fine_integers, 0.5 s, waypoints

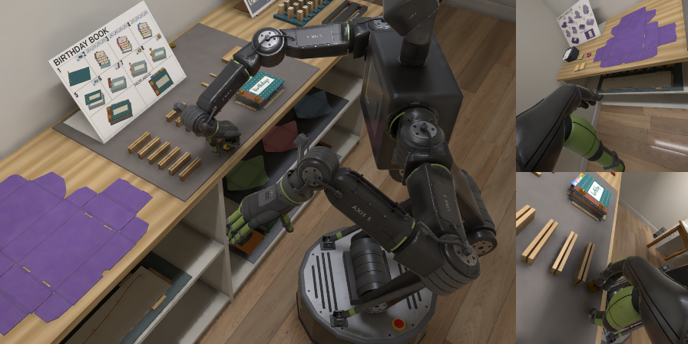R 502 -129 831, 0 0 -100, -73 -68 0, 38, tips 15 20 124, 24 73 125, 6 74 125, -10 40 66, -21 39 60. L 402 392 1097, 0 -1 -100, -100 0 0, 96, tips 15 12 123, 21 -106 124, 4 -106 125, -13 -107 122, -28 -104 102. Base. Camera 415 1070 1990, -1 -69 -73, -100 3 -2
50162,-12861,83149,28797,-12477,-30,3803,1489,2046,12431,2379,7341,12530,605,7357,12523,-972,4022,6603,-2149,3916,5957,40249,39159,109743,22229,-22143,70,9600,1508,1198,12309,2108,-10566,12424,399,-10620,12530,-1253,-10690,12154,-2813,-10438,10222,0,0,0

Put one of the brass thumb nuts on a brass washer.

50158,-12807,81937,28830,-12483,24,3784,1501,2105,12430,2377,7355,12537,602,7322,12520,-975,4016,6643,-2063,3915,5940,40076,39084,109834,22237,-22153,84,9600,1508,1198,12309,2108,-10565,12424,399,-10619,12530,-1253,-10690,12154,-2813,-10438,10222,10,13,-1
